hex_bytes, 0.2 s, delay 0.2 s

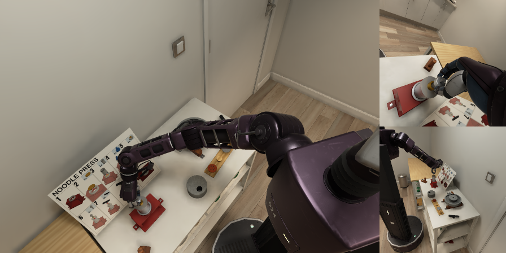R -271 887 303, 1 100 1, -12 1 -99, 19, tips 13 23 104, 20 55 105, 6 54 105, -8 34 48, -18 34 43. Base. Camera 1097, -5 80 59, 100 7 0

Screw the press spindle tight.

8118147FA7F9811D11F438008008008008008008008008007FE80F7F0800800800800800800
